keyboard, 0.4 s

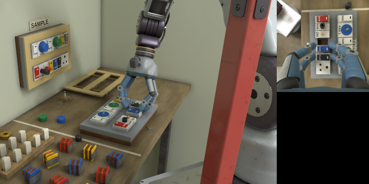R 13 424 869, -14 92 -37, -93 1 37, 33, tips 18 -25 146, 18 24 146, -18 28 147, -18 -27 147. Base. Camera 1265, 2 40 92, 100 -5 0

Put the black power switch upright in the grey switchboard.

> f6 s1 middle 0 -3 -2 ring 0 2 -1
